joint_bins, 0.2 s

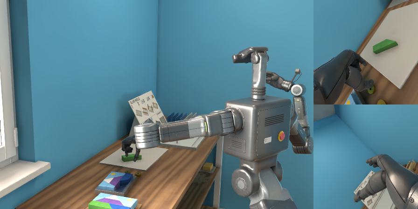R joints -1 42 75 135 -85 63 -106, 282 -398 461, 63 77 8, 73 -62 29, 96, tips 15 -12 123, 21 106 124, 4 106 125, -13 107 122, -28 104 102. L joints 77 74 -88 117 38 -58 63, 483 356 77, 13 10 -99, -99 -8 -14, 30, tips 15 -16 124, 15 -78 126, 6 -43 74, -10 -40 66, -21 -40 59. Torso joints 298. Base. Camera -971 1384 736, 76 -62 -21, -63 -78 2

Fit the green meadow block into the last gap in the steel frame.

128 128 128 128 128 128 128 255 128 128 128 128 128 128 128 128 128 128 128 128 128 128 128 139 89 118 109 121 102 103 81 128 128 128 128 128 128 128 128 128 128 128 128 128 128 128 128 128 128 128
